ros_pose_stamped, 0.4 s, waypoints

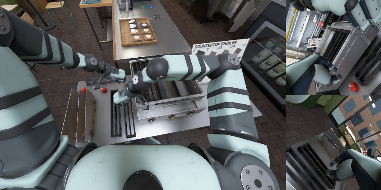R 317 100 945, 9 3 -100, -18 98 2, 4, tips 12 27 104, 13 52 105, 6 36 61, -8 34 55. L 461 125 944, 20 4 -98, -18 98 0, 4, tips 13 -27 104, 13 -52 105, 5 -36 62, -8 -34 55. Base. Head 0 60. Camera 121 0 1389, 49 0 -87, 0 -100 0
right_pose: {position: {x: 0.3173, y: 0.0996, z: 0.9450}, orientation: {x: -0.089, y: 0.995, z: 0.011, w: 0.044}}
right_gripper: {position: 0.0044}
right_thumb: {thumb_x: 0.0124, thumb_y: 0.0270, thumb_z: 0.1045}
right_index: {index_x: 0.0129, index_y: 0.0517, index_z: 0.1050}
right_middle: {middle_x: 0.0057, middle_y: 0.0362, middle_z: 0.0614}
right_ring: {ring_x: -0.0080, ring_y: 0.0341, ring_z: 0.0552}
left_pose: {position: {x: 0.4614, y: 0.1247, z: 0.9436}, orientation: {x: -0.092, y: 0.991, z: 0.010, w: 0.101}}
left_gripper: {position: 0.0043}
left_thumb: {thumb_x: 0.0127, thumb_y: -0.0269, thumb_z: 0.1044}
left_index: {index_x: 0.0129, index_y: -0.0517, index_z: 0.1054}
left_middle: {middle_x: 0.0049, middle_y: -0.0361, middle_z: 0.0616}
left_ring: {ring_x: -0.0080, ring_y: -0.0335, ring_z: 0.0550}
base: {forward: 0.0000, left: 0.0000, turn_left: 0.000}
head: {pan: 0.002, tilt: 1.051}

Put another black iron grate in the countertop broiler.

right_pose: {position: {x: 0.2706, y: 0.1646, z: 0.8695}, orientation: {x: -0.089, y: 0.995, z: 0.010, w: 0.047}}
right_gripper: {position: 0.0045}
right_index: {index_x: 0.0126, index_y: 0.0518, index_z: 0.1050}
right_middle: {middle_x: 0.0057, middle_y: 0.0363, middle_z: 0.0621}
right_ring: {ring_x: -0.0080, ring_y: 0.0342, ring_z: 0.0554}
left_pose: {position: {x: 0.4090, y: 0.1857, z: 0.8675}, orientation: {x: -0.087, y: 0.991, z: 0.007, w: 0.102}}
left_gripper: {position: 0.0044}
left_thumb: {thumb_x: 0.0128, thumb_y: -0.0266, thumb_z: 0.1047}
left_index: {index_x: 0.0128, index_y: -0.0518, index_z: 0.1054}
left_middle: {middle_x: 0.0048, middle_y: -0.0362, middle_z: 0.0616}
left_ring: {ring_x: -0.0080, ring_y: -0.0335, ring_z: 0.0551}
base: {forward: 0.0001, left: 0.0000, turn_left: 0.000}
